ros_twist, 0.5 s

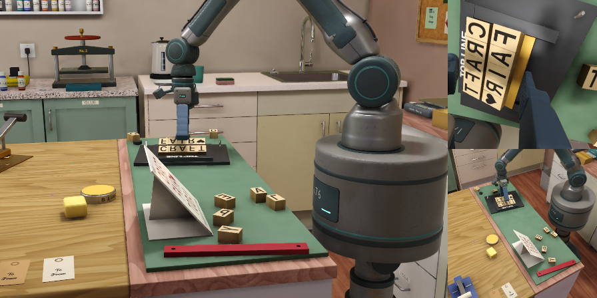R 469 -301 57, 4 11 -99, -24 -96 -12, 88. Base. Camera 817 1267 429, -28 -93 -24, -96 29 0

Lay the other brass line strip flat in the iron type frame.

twist: {linear: {x: 0.003, y: -0.001, z: -0.020}, angular: {x: 0.00, y: 0.00, z: 0.00}}
gripper: {position: 0.088}
cmd_vel: {linear: {x: 0.000, y: 0.000}, angular: {z: 0.000}}
